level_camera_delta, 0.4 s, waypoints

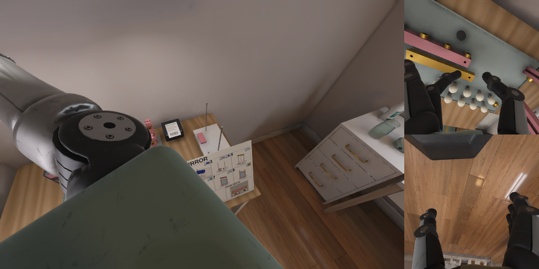R 264 1117 -311, 8 99 -9, 73 1 69, 126, tips 0 -79 143, 23 77 145, 0 78 144, -23 78 145. L -496 717 454, 3 100 3, 76 -4 65, 40, tips 0 30 145, 23 -102 130, 0 -28 147, -23 -101 130. Base. Head 49 53. Camera 1603, 0 80 60, 100 0 0

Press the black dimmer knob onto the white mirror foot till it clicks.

R500500500t500499499i500500500m500500500r500500500 L434550531496543508499t500499500i500499500m500500500r500498499 B500500500 E500500
